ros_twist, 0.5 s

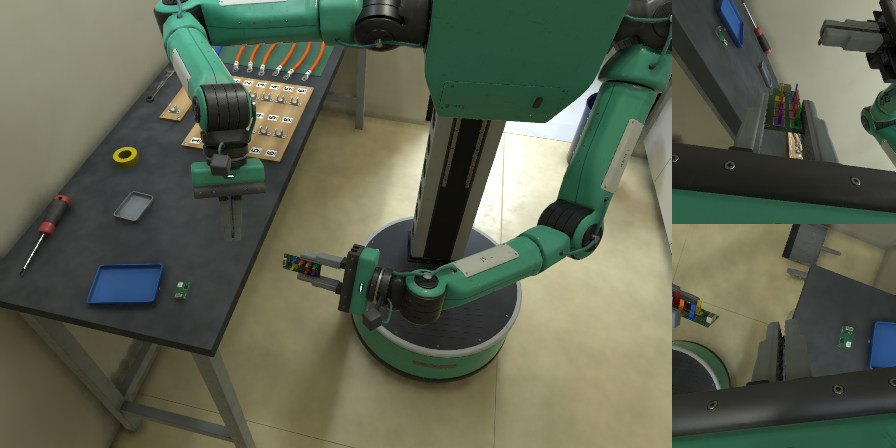R 491 -472 1033, 45 4 -89, 35 -93 14, 4. L 495 -349 962, -21 -98 -1, -49 10 87, 29. Camera 1005 -245 1679, -65 -7 -76, -10 99 0

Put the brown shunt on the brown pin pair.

right_twist: {linear: {x: 0.072, y: 0.202, z: -0.032}, angular: {x: 0.26, y: -0.09, z: -1.00}}
right_gripper: {position: 0.006}
left_twist: {linear: {x: 0.000, y: 0.000, z: 0.000}, angular: {x: 0.00, y: 0.00, z: 0.00}}
left_gripper: {position: 0.000}
